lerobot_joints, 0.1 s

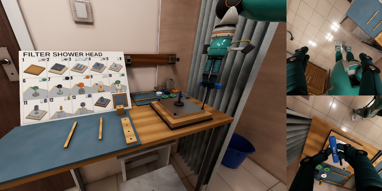R joints -39 71 57 125 89 -99 -76, 202 -520 151, 1 1 -100, 5 100 1, 10, tips 0 -13 145, 12 13 146, -12 15 146. L joints 123 76 -68 115 -54 104 -17, 342 184 389, 0 0 -100, 0 -100 0, 126, tips 0 75 145, 12 -74 147, -12 -74 147. Torso joints 466. Base. Head -52 22. Camera 165 -73 252, 58 -73 -37, -78 -62 0
{"right_j1.pos": -39.4, "right_j2.pos": 71.3, "right_j3.pos": 57.0, "right_j4.pos": 125.1, "right_j5.pos": 89.2, "right_j6.pos": -98.5, "right_j7.pos": -76.2, "right_grip.pos": 8, "right_thumb_x.pos": 0.0, "right_thumb_y.pos": -13.4, "right_thumb_z.pos": 145.0, "right_index_x.pos": 11.5, "right_index_y.pos": 12.9, "right_index_z.pos": 146.1, "right_middle_x.pos": -11.5, "right_middle_y.pos": 15.1, "right_middle_z.pos": 145.8, "left_j1.pos": 122.8, "left_j2.pos": 75.6, "left_j3.pos": -67.5, "left_j4.pos": 114.8, "left_j5.pos": -53.9, "left_j6.pos": 104.1, "left_j7.pos": -17.2, "left_grip.pos": 100, "left_thumb_x.pos": 0.0, "left_thumb_y.pos": 75.1, "left_thumb_z.pos": 145.4, "left_index_x.pos": 11.5, "left_index_y.pos": -74.0, "left_index_z.pos": 146.6, "left_middle_x.pos": -11.5, "left_middle_y.pos": -74.0, "left_middle_z.pos": 146.6, "t1.pos": 465.8, "forward.pos": 0.0, "left.pos": 0.0, "turn_left.pos": 0.0, "pan.pos": -51.6, "tilt.pos": 21.9}

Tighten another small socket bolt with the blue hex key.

{"right_j1.pos": -38.8, "right_j2.pos": 71.5, "right_j3.pos": 56.6, "right_j4.pos": 125.2, "right_j5.pos": 89.4, "right_j6.pos": -98.8, "right_j7.pos": -50.6, "right_grip.pos": 0, "right_thumb_x.pos": 0.0, "right_thumb_y.pos": 5.7, "right_thumb_z.pos": 136.1, "right_index_x.pos": 11.5, "right_index_y.pos": 0.5, "right_index_z.pos": 141.2, "right_middle_x.pos": -11.5, "right_middle_y.pos": -5.7, "right_middle_z.pos": 135.9, "left_j1.pos": 122.8, "left_j2.pos": 75.6, "left_j3.pos": -67.5, "left_j4.pos": 114.8, "left_j5.pos": -53.9, "left_j6.pos": 104.1, "left_j7.pos": -17.2, "left_grip.pos": 100, "left_thumb_x.pos": 0.0, "left_thumb_y.pos": 75.1, "left_thumb_z.pos": 145.4, "left_index_x.pos": 11.5, "left_index_y.pos": -74.0, "left_index_z.pos": 146.6, "left_middle_x.pos": -11.5, "left_middle_y.pos": -74.0, "left_middle_z.pos": 146.6, "t1.pos": 465.8, "forward.pos": 0.0, "left.pos": 0.0, "turn_left.pos": 0.0, "pan.pos": -51.5, "tilt.pos": 21.9}
